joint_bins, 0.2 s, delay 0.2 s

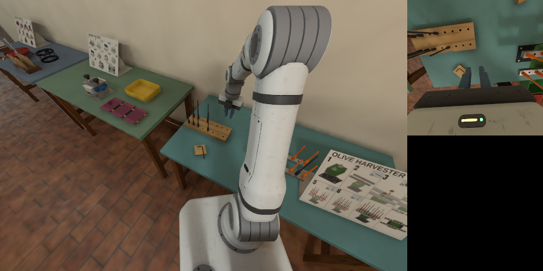R joints 7 22 110 -1 47 30, 544 -57 263, 0 -1 -100, -60 -80 0, 18. Torso joints 543. Base. Camera -1 141 808, 61 -7 -79, -12 -99 0

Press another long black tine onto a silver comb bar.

117 146 103 128 134 140 43 128 128 128 128
